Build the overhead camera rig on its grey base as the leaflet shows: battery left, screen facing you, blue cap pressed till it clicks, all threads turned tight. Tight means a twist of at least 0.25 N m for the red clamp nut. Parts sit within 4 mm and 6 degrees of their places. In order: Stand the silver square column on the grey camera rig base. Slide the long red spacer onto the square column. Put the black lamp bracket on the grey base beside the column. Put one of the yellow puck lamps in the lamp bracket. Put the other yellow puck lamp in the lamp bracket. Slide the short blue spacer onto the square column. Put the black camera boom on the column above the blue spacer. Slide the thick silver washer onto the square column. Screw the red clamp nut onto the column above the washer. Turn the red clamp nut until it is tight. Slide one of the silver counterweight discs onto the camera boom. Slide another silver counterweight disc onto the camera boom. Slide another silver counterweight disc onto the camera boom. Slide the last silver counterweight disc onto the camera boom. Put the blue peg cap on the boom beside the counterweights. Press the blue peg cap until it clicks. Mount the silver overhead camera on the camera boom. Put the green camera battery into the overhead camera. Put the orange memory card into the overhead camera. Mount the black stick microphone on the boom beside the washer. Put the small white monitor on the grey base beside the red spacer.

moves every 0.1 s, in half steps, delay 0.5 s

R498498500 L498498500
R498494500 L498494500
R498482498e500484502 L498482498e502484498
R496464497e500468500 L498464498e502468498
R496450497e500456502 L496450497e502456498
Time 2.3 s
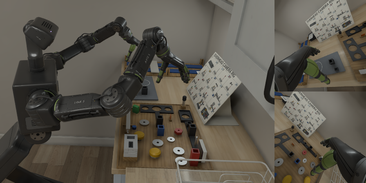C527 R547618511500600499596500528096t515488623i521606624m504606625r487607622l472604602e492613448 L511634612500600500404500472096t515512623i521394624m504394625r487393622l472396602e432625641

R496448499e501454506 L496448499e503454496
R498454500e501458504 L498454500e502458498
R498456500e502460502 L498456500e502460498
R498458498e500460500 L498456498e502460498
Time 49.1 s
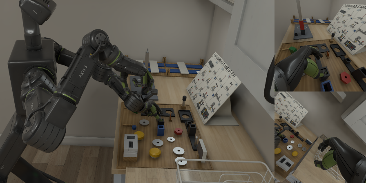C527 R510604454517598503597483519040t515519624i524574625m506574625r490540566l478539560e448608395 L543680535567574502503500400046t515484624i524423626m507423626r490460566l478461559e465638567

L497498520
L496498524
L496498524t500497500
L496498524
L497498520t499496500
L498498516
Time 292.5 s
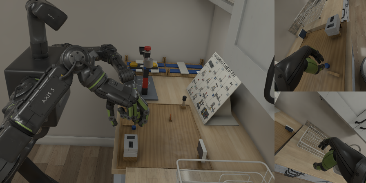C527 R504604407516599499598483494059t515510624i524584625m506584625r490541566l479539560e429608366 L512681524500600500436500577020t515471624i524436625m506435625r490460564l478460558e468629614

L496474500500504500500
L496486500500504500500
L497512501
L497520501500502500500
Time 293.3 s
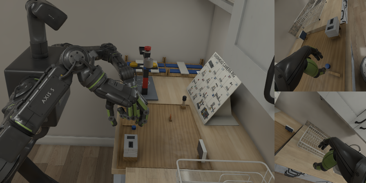C527 R504604407517599499598483494059t515510624i524584625m506584625r490541566l479539560e429608366 L512679524500600500437500578035t515478624i524428625m506428625r490460566l478461559e469628614

L498526503498500499500
L496534503
L497534501
L497530501
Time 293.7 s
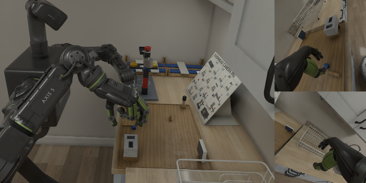C527 R504604407517599499598483494059t515510624i524584625m506584625r490541566l479539560e429608366 L512681524500600500438500578035t515478624i524428625m506428625r490460566l478461559e469629614

L497522501
L496520503t500494500i500504500m500505500
Lt501495500
Lm500505500
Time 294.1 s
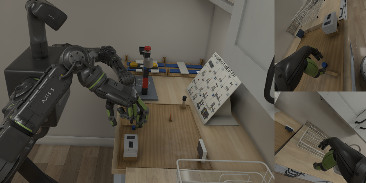C527 R504604407517599499598483494059t515510624i524584625m506584625r490541566l479539560e429608366 L512687524500600500438500578035t515478624i524428625m506428625r490460566l478461559e468631614

L500520504t501495500i500504500m500505500
Lm500505500
Li500504500m500505500
Lt501500500i500504500m500505500
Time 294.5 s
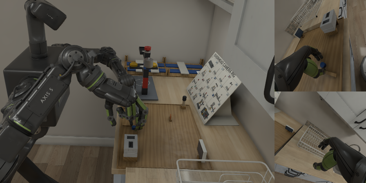C527 R503604407517599499598483494059t515510624i524584625m506584625r490541566l479539560e429608366 L511688524500600500438500579033t513478624i524430625m506431625r490460566l478461559e468633613

Li500504500m500505500
Li500504500m500504500
Li500504500
Lt501500501i500504500
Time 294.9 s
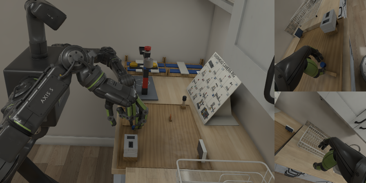C527 R504604407517599499598483494059t515510624i524584625m506584625r490541566l479539560e429608366 L511688524500600500438500579027t514478624i524435625m506437625r490460566l478461559e468633613

Lt501497500i499500500m500501499
Lt501490499i499502499m500504498r500500498l501500499
R501498503 Lt502482497i499505498m500507497r500500497l501500497
Lt502478495i499508497m500508496
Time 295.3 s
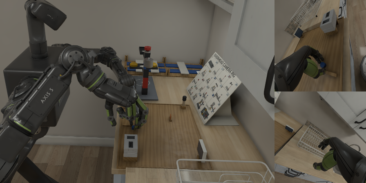C527 R504604406517599499598483494059t515510624i524584625m506584625r490541566l479539560e429608366 L512689524500600500438500579022t514479624i524440625m506443625r490460566l478461559e468633613

Lt502482496i499505498m500505498r500500497l501500497
L500516500t502488498i500500501m499503499r500500497
L500500500t501494499i501498501m499501500l500499498
L502480501r499499499
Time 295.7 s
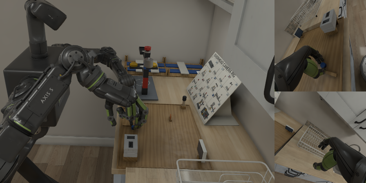C527 R504604407517599499598483494059t515510624i524584625m506584625r490541566l479539560e429608366 L512689524500600501438500579018t514478624i523443624m506446624r491460565l479461559e468633613

L502462501t501493500i500501500m500503500l500499500
L498454503t501495500m500499500
L495470502t500495500i499502500m500499500
L496488503t499498501i501498501m501495501r500501506l500501505
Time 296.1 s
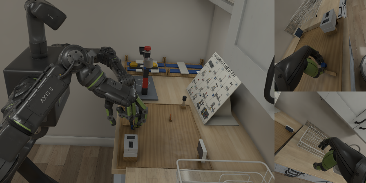C527 R504604407517599499598483494059t515510624i524584625m506584625r490541566l479539560e429608366 L511688524500600501438499579013t514474624i523445624m506447624r491460561l479461555e468633613

Lt499498501m501496502
Lt500498501r500500504
Lt500498500i500501500m500501500
Lt500501500i500498500m500499500
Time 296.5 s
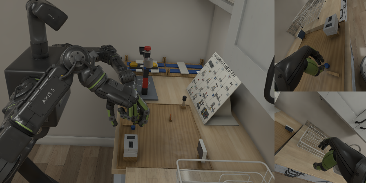C527 R504604406517599499598483494059t515510624i524584625m506584625r490541566l479539560e429608366 L512681524500600500438500578004t516467623i523446624m506448624r490459561l479460555e468630614

Lt500508500i500492500m500492500
Lt500513500i500485500m500485500
Lt500512500i500486500m500486500
Lt500507500
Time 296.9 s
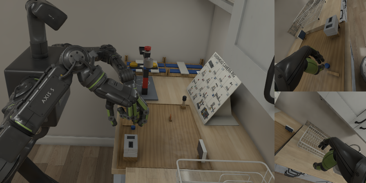C527 R504604407517599499598483494059t515510624i524584625m506584625r490541566l479539560e429608366 L512681524500600500438500578005t515465624i524444625m507444625r490460566l479461560e468630614

hold
hold
hold
L496486500500502500500
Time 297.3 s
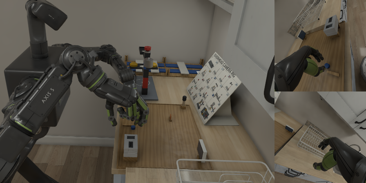C527 R504604407517599499598483494059t515510624i524584625m506584625r490541566l479539560e429608366 L512681524500600500438501578025t515474624i524434625m507434625r490460566l479461560e468630614

L495472502500506500500
L495484502500506500500
L496514500500504500500
L497522501
hold
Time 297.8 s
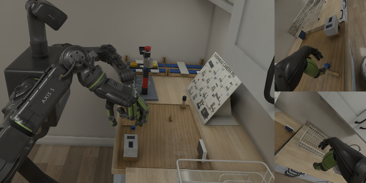C527 R504604407517599499598483494059t515510624i524584625m506584625r490541566l479539560e429608366 L512681524500600500438500578035t515478624i524428625m507428625r490460566l479461560e468630614

L499500502
hold
hold
L497508501
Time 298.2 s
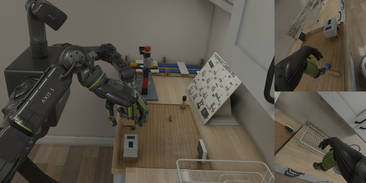C527 R504604407517599499598483494059t515510624i524584625m506584625r490541566l479539560e429608366 L511681524500600500441500581035t515478624i524428625m507428625r490460566l479461560e468630614

L497522501
L496530500
L496534500
L497530501
L497524501
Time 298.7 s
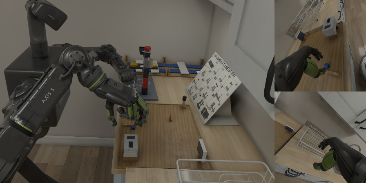C527 R504604407517599499598483494059t515510624i524584625m506584625r490541566l479539560e429608366 L511681524500600500441500581035t515478624i524428625m507428625r490460566l479461560e468630614

L498520503t500497500i500501500m500502500
R499498502 Lt500495500i500504500m500505500
L498520503
Li500504500m500505500
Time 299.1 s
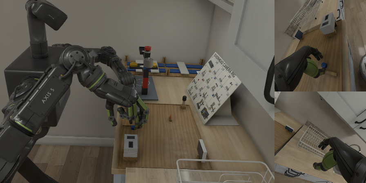C527 R504604407517599499598483494059t515510624i524584625m506584625r490541566l479539560e429608366 L511688524500600500441500581035t515478624i524428625m507428625r490460566l479461560e467633613

Li500504500m500505500
Li500504500m500505500
Lt501500500i500504500m500505500
Li500504500m500505500
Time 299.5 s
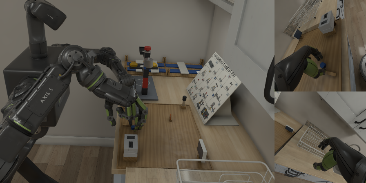C527 R503604406517599499598483494059t515510624i524584625m506584625r490541566l479539560e429608366 L511689524500600500441500581034t514479624i524429625m507430625r490460566l479461560e468633613

Li500504500m500505500
Lt501500501i500504500
Lt501500501i500504500
Lt501499501i500501500
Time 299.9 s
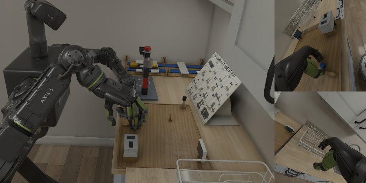C527 R503604407517599499598483494059t515510624i524584625m506584625r490541566l479539560e429608366 L511689523500600501441499581028t514479624i524435625m507437625r490460566l479461560e468633613

Lt501493500i499502500m499504499r500500499l500500499
Lt502485498i499505498m499507497r500500497l500500497
Lt502478495i498509497m499509496l501500497
Lt502478495r500500497
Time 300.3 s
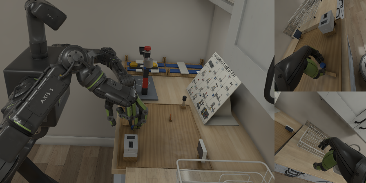C527 R504604406517599499598483494059t515510624i524584625m506584625r490541566l479539560e429608366 L511689523500600501441499581024t514480624i524440625m507443625r490460566l479461560e468634613

Lt502485498i500502500m500503499r500500497l501499498
L501504503t501493499i501498501m500501500l500500498
L501486503t501494499i501497501r500499498l500499498
L499466502i500499500
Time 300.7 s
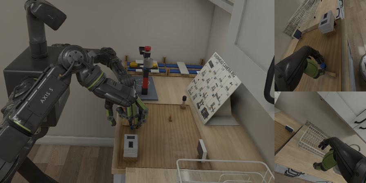C527 R503604407517599499598483494059t515510624i524584625m506584625r490541566l479539560e429608366 L511689524500600501441499581017t514478624i523445624m506448623r490460564l478461558e468633613

L499454502t500495500i500501500m500503500r500499500
L496464503t500496500i500502500m500499500
Lt499502502i501497502m501494502r500500502l500501502
Lt500498501i500497501r500501505l500502505
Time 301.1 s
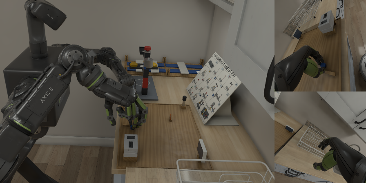C527 R504604407517599499598483494059t515510624i524584625m506584625r490541566l479539560e429608366 L511688524500600501441499581013t515475624i523446624m506447624r490460561l479460555e468633613

Lt500497501r500501505
Lt500494500m500499500
L499488506t500497499i500501499m500501499
L499466513500498500500t501491497i499505498m500505497r500500498l501499499
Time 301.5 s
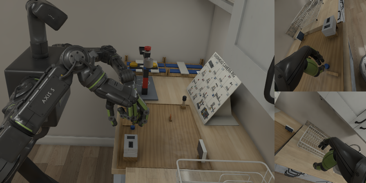C527 R504604406516599499598483494059t515510624i524584625m506584625r490541566l479539560e429608366 L511682524500600500441500581005t515468623i523447624m506449624r490459561l479459554e468630614

L503442527500492500500t500498500i501500500m500501500r499500500l501500500
L509428546500486500500t500494499i500501500m500502500r500500499l500500499
L511422559498480499500t501490497i499504499m499504499r500500497l500500498
L512420564498474499500t501488495i499506498m499505497l501500497
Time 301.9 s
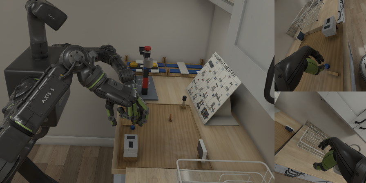C527 R504604407517599499598483494059t515510624i524584625m506584625r490541566l479539560e429608366 L511681524500600500441500581007t515466624i523444625m506444625r490460566l478461559e468630614

L513420567500470500500t499505502i501497501m500496501r500500502l500500502
L515422568500468500500r500500502l500500502
L515424571500468500500r500500502l500500502
L515424571500468500500t500503501r500500501l500500501
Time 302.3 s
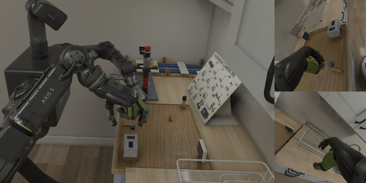C527 R504604406517599499598483494059t515510624i524584625m506584625r490541566l479539560e429608366 L512669531500600500435500576000t516459623i523446624m506447624r490460565l479461558e462623619

L514424570500466500500
L514426572500464500500e475472511
L514426572501464498500e479472509
L514428572501466498500e483474506
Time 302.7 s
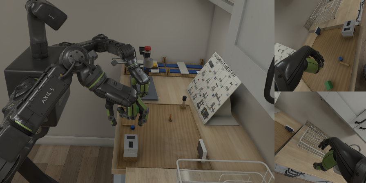C527 R504604407517599499598483494059t515510624i524584625m506584625r490541566l479539560e429608366 L516651545501600499419502559001t515461624i524444625m506444625r490460565l479461559e455616625

L514428572498466499500e489480503
L515430575500468500500
R497498501 L517432576501470498500
L517432576501472498500
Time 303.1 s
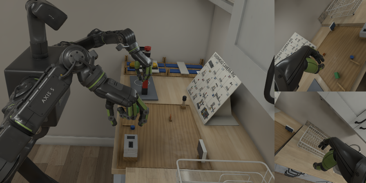C527 R504604407517599499598483494059t515510624i524584625m506584625r490541566l479539560e429608366 L519637559502600498408502539004t515463624i524444625m506444625r490460566l478461560e450612627

L514438577501474498500
L513446574501480498500
L511468561501486498500
L508498539
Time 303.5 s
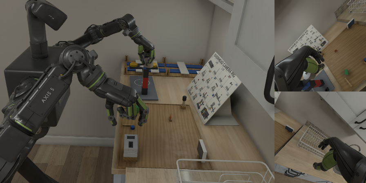C527 R504604407517599499598483494059t515510624i524584625m506584625r490541566l479539560e429608366 L522622575503600498401503515004t515463624i524444625m506444625r490460566l478461560e448607628

L503516520502498501500
L500510509
hold
hold
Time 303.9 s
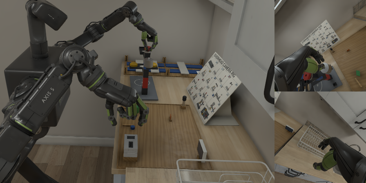C527 R504604407517599499598483494059t515510624i524584625m506584625r490541566l479539560e429608366 L526609592504600498400504496004t515463624i524444625m506444625r490460566l478461560e448604627

hold
hold
hold
L497500498
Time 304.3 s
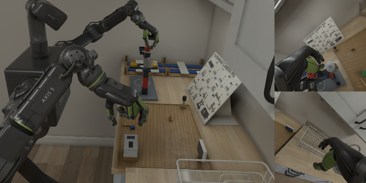C527 R504604407517599499598483494059t515510624i524584625m506584625r490541566l479539560e429608366 L527610597504600499400503493004t515463624i524444625m506444625r490460566l478461560e447605628

hold
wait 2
Lt500511500i500489500m500489500
Lt500516500i500485500m500484500
Lt500513500i500487500
